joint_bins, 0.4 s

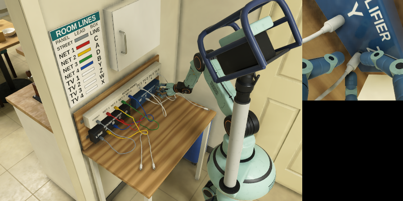R joints 32 55 95 130 42 -95, 635 -275 70, 85 4 -53, 30 -86 42, 26, tips 0 -22 147, 18 10 147, -19 8 146. Torso joints 300. Base. Camera -186 913 1200, 46 -61 -64, -80 -60 -1

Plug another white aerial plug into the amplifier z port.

128 129 133 143 137 117 42 128 129 128 128 128 128 129 129 128 128 128 128 128
